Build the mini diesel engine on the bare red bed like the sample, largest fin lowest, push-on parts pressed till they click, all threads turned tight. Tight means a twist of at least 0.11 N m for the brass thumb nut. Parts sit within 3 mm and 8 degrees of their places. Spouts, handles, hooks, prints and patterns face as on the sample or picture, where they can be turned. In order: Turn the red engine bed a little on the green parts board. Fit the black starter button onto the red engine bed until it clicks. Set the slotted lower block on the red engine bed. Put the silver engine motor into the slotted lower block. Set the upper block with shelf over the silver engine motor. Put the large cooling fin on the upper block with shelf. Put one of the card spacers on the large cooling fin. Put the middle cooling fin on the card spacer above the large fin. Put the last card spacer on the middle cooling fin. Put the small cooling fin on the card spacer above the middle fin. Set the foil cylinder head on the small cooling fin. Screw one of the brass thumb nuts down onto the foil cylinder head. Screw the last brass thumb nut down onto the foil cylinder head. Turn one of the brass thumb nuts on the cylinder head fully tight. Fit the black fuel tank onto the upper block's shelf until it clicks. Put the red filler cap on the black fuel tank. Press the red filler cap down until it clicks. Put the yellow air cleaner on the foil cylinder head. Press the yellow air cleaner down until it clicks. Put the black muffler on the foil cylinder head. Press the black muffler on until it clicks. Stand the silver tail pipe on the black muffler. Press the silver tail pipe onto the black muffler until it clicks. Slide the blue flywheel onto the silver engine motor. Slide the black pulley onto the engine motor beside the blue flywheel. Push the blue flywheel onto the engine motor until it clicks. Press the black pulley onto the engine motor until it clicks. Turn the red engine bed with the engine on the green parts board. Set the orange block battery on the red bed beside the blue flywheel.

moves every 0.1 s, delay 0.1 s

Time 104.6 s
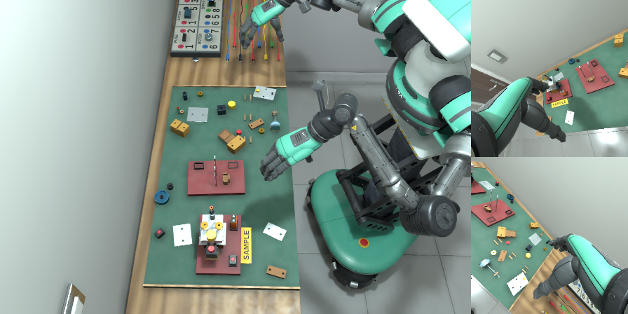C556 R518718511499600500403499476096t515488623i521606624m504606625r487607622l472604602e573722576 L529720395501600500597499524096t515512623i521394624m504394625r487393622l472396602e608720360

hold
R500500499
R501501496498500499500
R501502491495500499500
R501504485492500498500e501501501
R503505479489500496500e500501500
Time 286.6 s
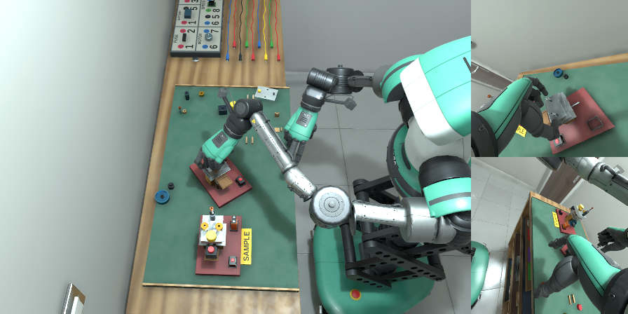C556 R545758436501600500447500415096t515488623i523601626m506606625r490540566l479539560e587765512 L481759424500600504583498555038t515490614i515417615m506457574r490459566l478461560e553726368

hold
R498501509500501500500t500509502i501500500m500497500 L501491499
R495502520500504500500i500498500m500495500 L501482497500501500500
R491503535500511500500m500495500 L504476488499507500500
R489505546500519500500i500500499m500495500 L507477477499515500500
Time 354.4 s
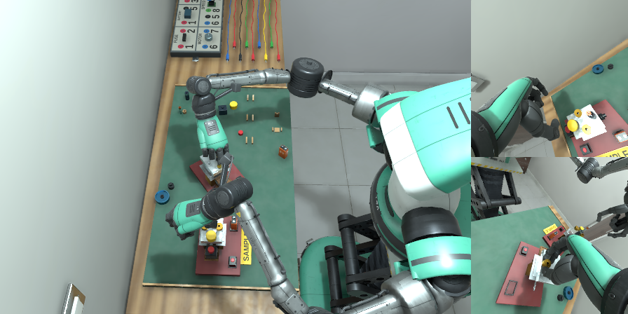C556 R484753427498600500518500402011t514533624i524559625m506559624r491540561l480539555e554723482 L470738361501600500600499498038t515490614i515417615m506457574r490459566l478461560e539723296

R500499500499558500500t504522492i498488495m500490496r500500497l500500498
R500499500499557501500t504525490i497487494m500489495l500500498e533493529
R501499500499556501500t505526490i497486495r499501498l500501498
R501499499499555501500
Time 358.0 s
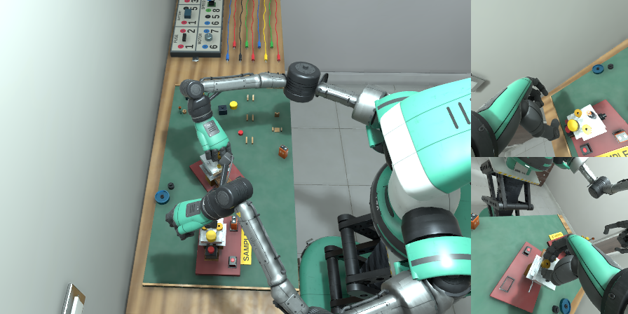C556 R484753427498600498556500417020t515529624i524564626m506564625r490540565l478539559e545722469 L470738361501600500600499498038t515490614i515417615m506457574r490459566l478461560e539723296

Ri500494500m500495500r500500501
hold
Ri499494500m500495500
Rt501507499i499497499m500499499l501500500
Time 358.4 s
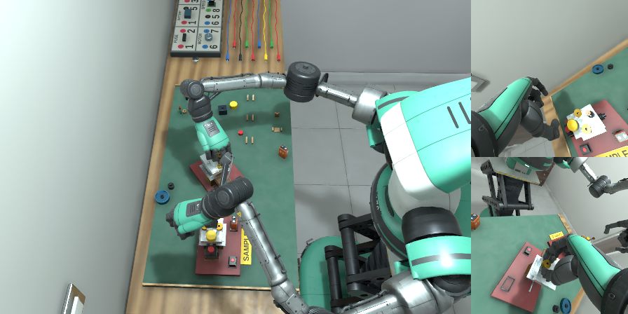C556 R484753427498600499556500417015t515529624i524559626m506559625r490540566l478539559e545722469 L470738361501600500600499498038t515490614i515417615m506457574r490459566l478461560e539723296

Rt502517495i498494497m500495497r500500497l501500498
Rt503524491i498490495m500492495
Rr500500497l501500497
R501500500500501500500t502522492i498488496m499491496r500500497
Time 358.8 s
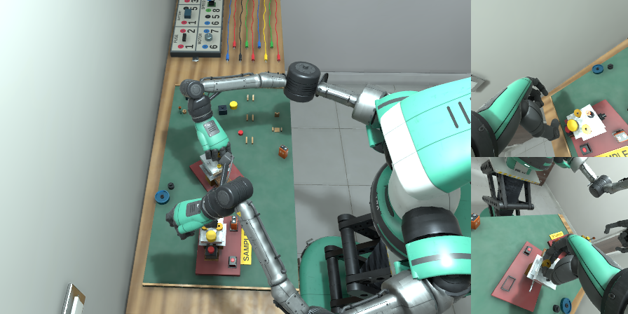C556 R484753427498600499555500417011t515533624i524559625m506559624r490540563l479539557e545722469 L470738361501600500600499498038t515490614i515417615m506457574r490459566l478461560e539723296

R501499499500502500500t502521493r500500497l501500498
R501499499500504500500r500500497l500500498
R501499500500507500500t503523491r500500497l500500498
R501499500500511500500t503527490i497487495m500490496l500500498e505498511
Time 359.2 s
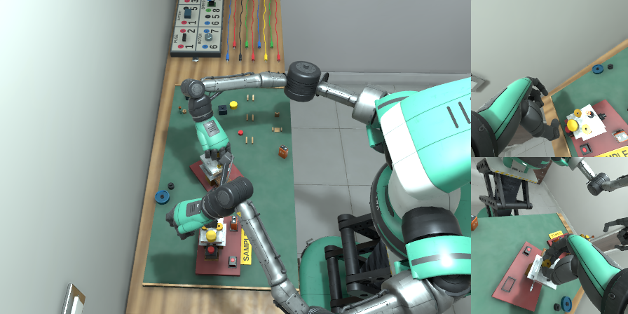C556 R484753427498600499550500414011t514532624i524558625m505558624r491539560l479539554e546722471 L470738361501600500600499498038t515490614i515417615m506457574r490459566l478461560e539723296

R500500500500513500500t503522492i498489496m501492497r500501497l500501498
R501499499500513500500l500501498
R501499499500513500500
R501500499500513500500t505523491m499491495r499501499l500501499
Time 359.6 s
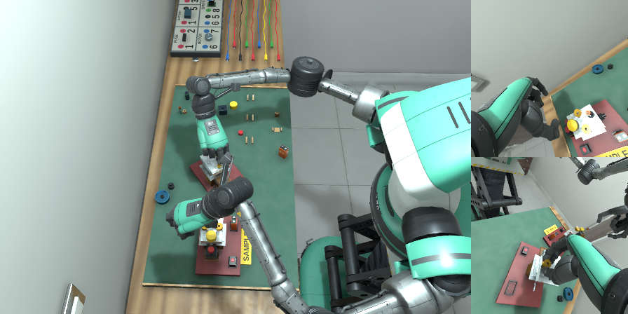C556 R484753427498600499534500406010t512533624i525558625m506558625r491540557l479540552e549722476 L470738361501600500600499498038t515490614i515417615m506457574r490459566l478461560e539723296

R501499500500513500500t506526490i497487495m499489495
R501499500500513500500t508529488i496486494m499488494r499501499l500501499
R500499499499513500500t508530487i496485494m500487494r500502499
R500499499499513500500t508527489i496487494m500489494
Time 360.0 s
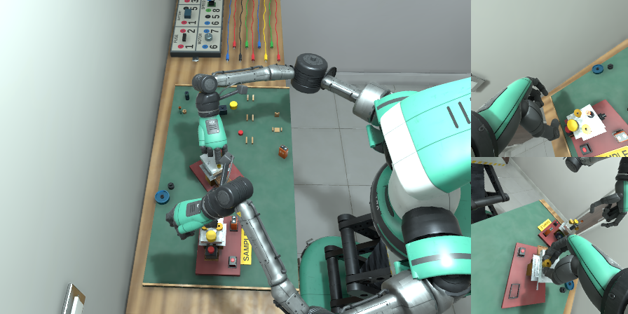C556 R484753427499600499516500401009t511533624i524558625m505558624r490542556l478541551e552723480 L470738361501600500600499498038t515490614i515417615m506457574r490459566l478461560e539723296

R500499499500513501500t509528488i497486494m500488494
R500499500500513501500t509530487i497485494
R500499500500513500500
R501499499500513500500t509530487e508497509
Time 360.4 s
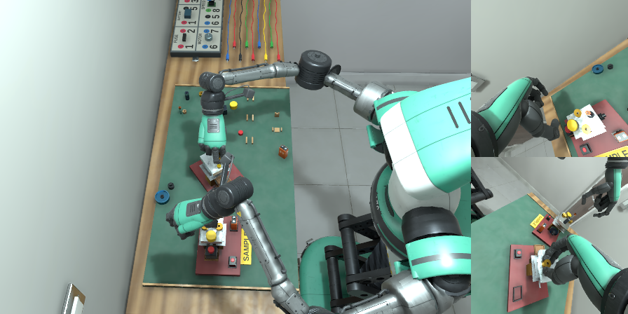C556 R484753427498600499498499400009t512534624i525558625m506558624r490543556l478542551e556724484 L470738361501600500600499498038t515490614i515417615m506457574r490459566l478461560e539723296

R501499499500513500500
R501499499500513500500
R501499499500513500500
R501499499500513500500
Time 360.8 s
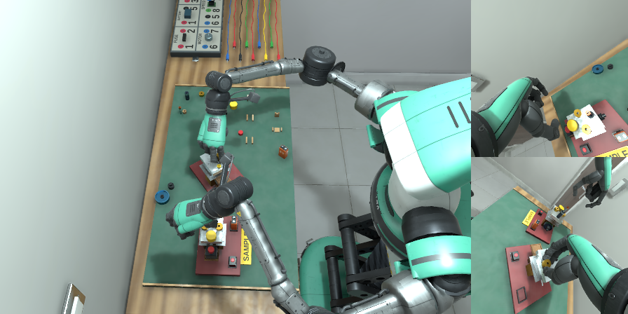C556 R484753427498600500479499402009t512533624i525557625m506558624r490543556l478542551e559723488 L470738361501600500600499498038t515490614i515417615m506457574r490459566l478461560e539723296

hold
R501499499500503500500t511530486i495485493
hold
hold
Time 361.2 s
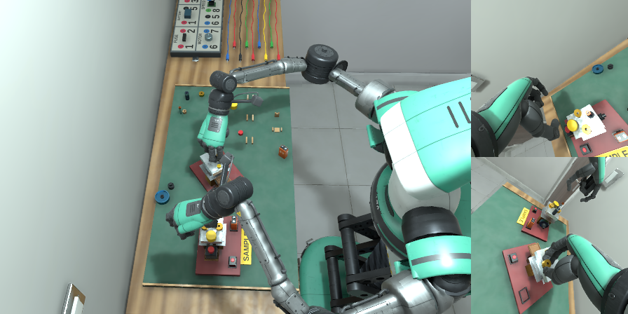C556 R484753427498600500472499404010t513533624i523558625m506558624r490543556l478542551e560723489 L470738361501600500600499498038t515490614i515417615m506457574r490459566l478461560e539723296

R500499499500504500500
R500499499500509500500
R500499499500511501500
R500499500500511501500
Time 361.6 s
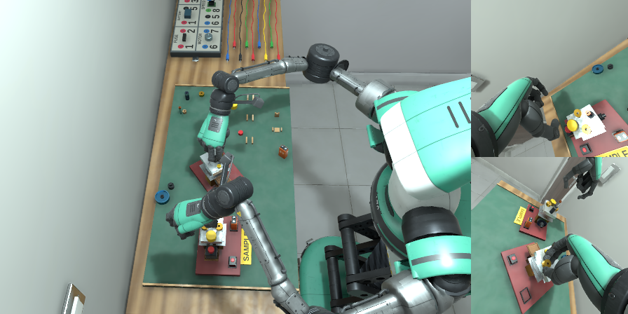C556 R484753428498600499463499407010t513533624i523559625m506558624r490543556l478542551e562723490 L470738361501600500600499498038t515490614i515417615m506457574r490459566l478461560e539723296

R500499500500511500500
R500499500500511500500
R500499499500509500500
R500499499500506500500
